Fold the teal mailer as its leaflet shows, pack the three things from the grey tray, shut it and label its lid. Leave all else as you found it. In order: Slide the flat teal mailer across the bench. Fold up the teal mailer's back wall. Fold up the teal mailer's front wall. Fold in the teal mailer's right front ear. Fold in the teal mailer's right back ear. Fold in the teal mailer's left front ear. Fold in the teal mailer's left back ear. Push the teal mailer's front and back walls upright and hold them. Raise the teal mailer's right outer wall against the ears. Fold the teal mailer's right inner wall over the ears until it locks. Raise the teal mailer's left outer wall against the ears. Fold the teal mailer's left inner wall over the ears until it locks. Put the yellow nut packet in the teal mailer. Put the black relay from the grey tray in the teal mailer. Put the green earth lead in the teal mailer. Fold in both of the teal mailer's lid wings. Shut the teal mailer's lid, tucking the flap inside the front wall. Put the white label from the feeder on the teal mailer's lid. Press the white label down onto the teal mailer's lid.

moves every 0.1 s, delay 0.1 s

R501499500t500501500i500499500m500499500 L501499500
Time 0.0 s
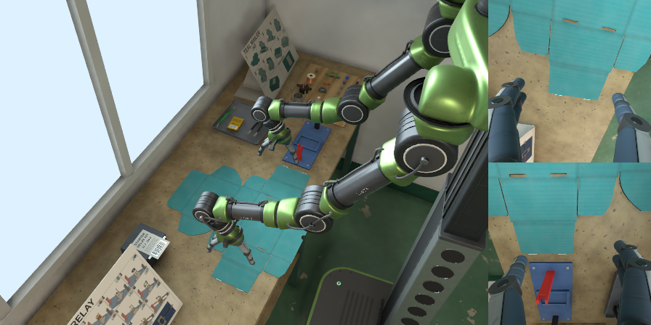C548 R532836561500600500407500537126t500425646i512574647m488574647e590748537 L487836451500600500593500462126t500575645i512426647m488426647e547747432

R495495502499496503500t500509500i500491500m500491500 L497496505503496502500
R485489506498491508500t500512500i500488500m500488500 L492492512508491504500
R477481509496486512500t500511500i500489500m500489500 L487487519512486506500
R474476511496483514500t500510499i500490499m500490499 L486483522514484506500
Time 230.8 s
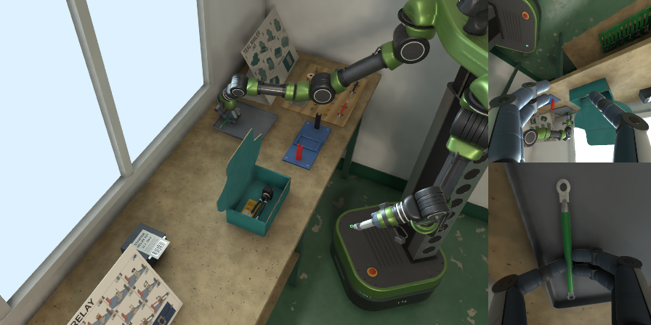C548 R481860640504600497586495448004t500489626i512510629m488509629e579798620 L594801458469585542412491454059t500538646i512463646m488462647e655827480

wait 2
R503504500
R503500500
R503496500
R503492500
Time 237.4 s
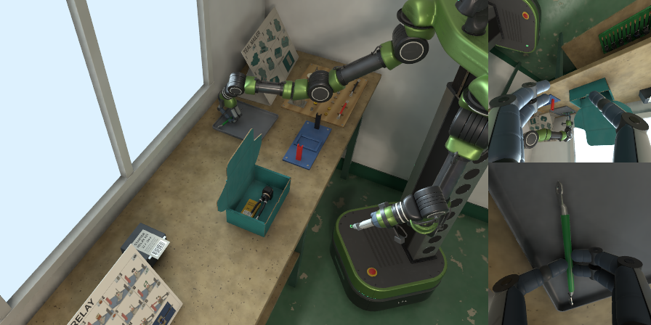C548 R483859640509599492577488437004t500489626i512510629m488509629e577796621 L594801458470585542412491454059t500538646i512463646m488462647e655827479

R500483500t500500501m500500501
R500486500i500499500m500499500
Rt500502502i500497502m500496501
R501497500t500503502
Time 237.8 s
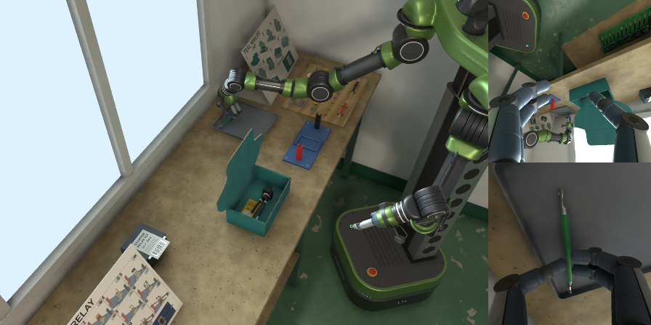C548 R483854640509599492577488437003t500489628i512510629m488509629e577796621 L594801458469585542412491454059t500538646i512463646m488462647e655827479

Ri500496501m500496501
Rt500504500i500496500
Rt500501499i500498499m500499499
Rt500503498i500497499m500497499
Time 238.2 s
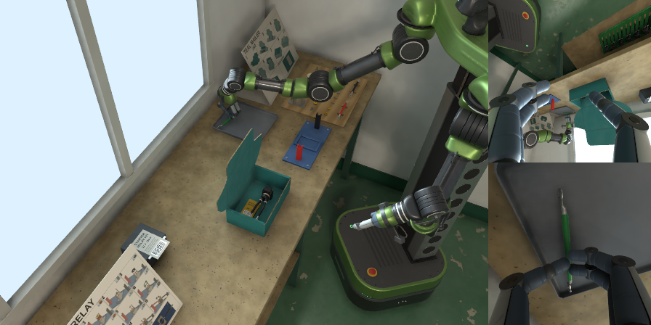C548 R483854640509599492577488438000t500493629i512505631m488505631e577796621 L594801458469585542412491454059t500538646i512463646m488462647e655827479

Rt500503499i500498499m500497499
R502499501t500503499i500498499m500498499
R507499507500498500500t500498500i500502500m500502500
R512500514500496500500t500491501i500509501m500510501
R516501519500495500500t500488501i500513501m500510500
R517501520500495500500t500489501i500512501m500512501
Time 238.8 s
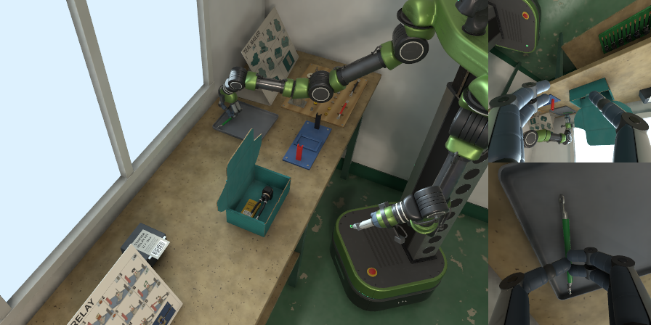C548 R484854642509599493578488439000t500491629i512506630m488506630e578798622 L594801458469585542412491454059t500538646i512463646m488462647e655827479

R517500520500494500500m500508500
R517500521500494501500i500504500
R517500521500494501500
R517501520501495500500
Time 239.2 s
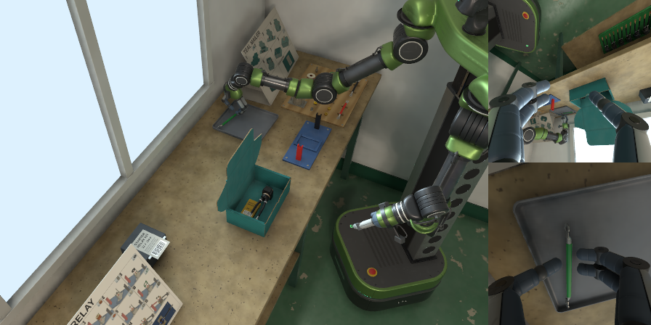C548 R490855649509599493582488445020t500481630i512518631m488517630e583803625 L594801458469585542412491454059t500538646i512463646m488462647e655827479

R512500513
hold
R502499502500499500500
hold
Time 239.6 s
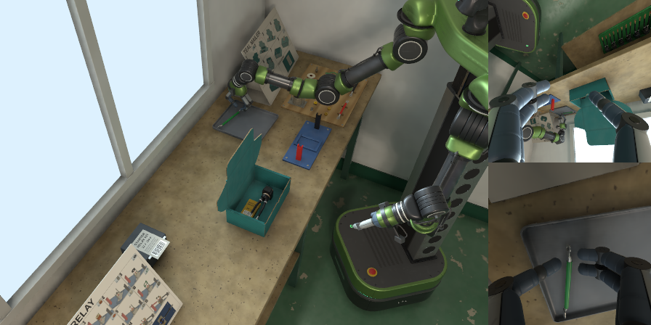C548 R494855655510599494585489448021t500480630i512519631m488518630e587805627 L594801458469585542412491454059t500538646i512463646m488462647e655827479

R501500500
R501501499
R501507499
R501513499
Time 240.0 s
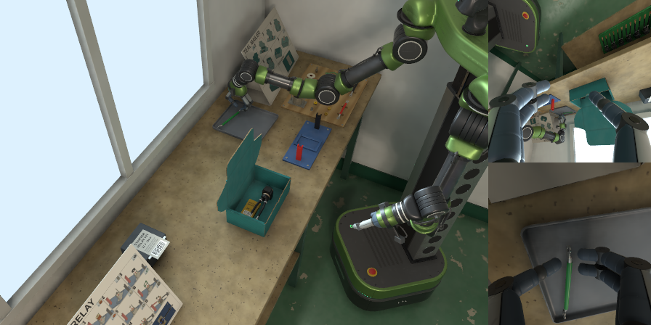C548 R494855655510599494585489449021t500480630i512519631m488518630e587805627 L594801458469585542412491454059t500538646i512463646m488462647e655827479

R501515500
R501511500
R501508500
R502508500
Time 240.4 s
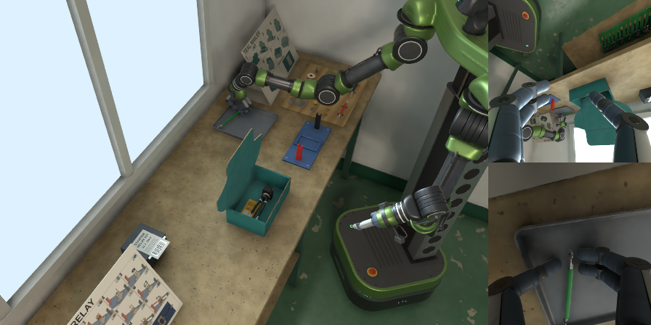C548 R494859655509599494585489449020t500481629i512519631m488518630e587806627 L594801458469585542412491454059t500538646i512463646m488462647e655827479

hold
Rt500498502
Rt500497503
R503506499t500496503
Rt500496504
Rt500500503i500495499m500496500
Rt500502502m500495500
